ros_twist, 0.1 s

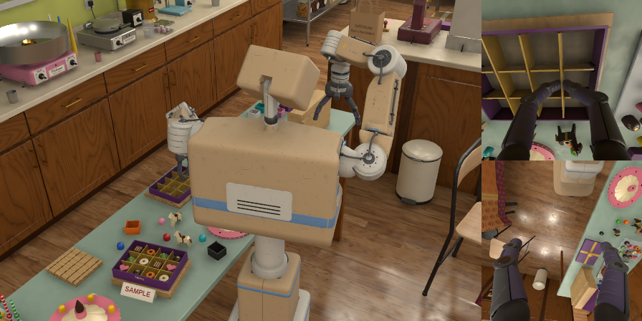R 386 -139 432, 0 0 -100, 0 100 0, 126, tips 0 -74 146, 0 74 147. L 459 495 33, -3 1 -100, 97 -24 -4, 0, tips 0 8 145, 0 -6 146. Base. Camera -1256 -324 1298, 80 26 -54, 30 -95 -3

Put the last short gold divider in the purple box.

right_twist: {linear: {x: -0.003, y: -0.001, z: -0.006}, angular: {x: 0.00, y: 0.00, z: 0.00}}
right_gripper: {position: 0.126}
right_thumb: {thumb_x: 0.000, thumb_y: 0.000, thumb_z: 0.000}
right_index: {index_x: 0.000, index_y: 0.000, index_z: 0.000}
left_twist: {linear: {x: 0.000, y: 0.000, z: 0.000}, angular: {x: 0.00, y: 0.00, z: 0.00}}
left_gripper: {position: 0.000}
left_thumb: {thumb_x: 0.000, thumb_y: 0.000, thumb_z: 0.000}
left_index: {index_x: 0.000, index_y: 0.000, index_z: 0.000}
cmd_vel: {linear: {x: 0.000, y: 0.000}, angular: {z: 0.00}}
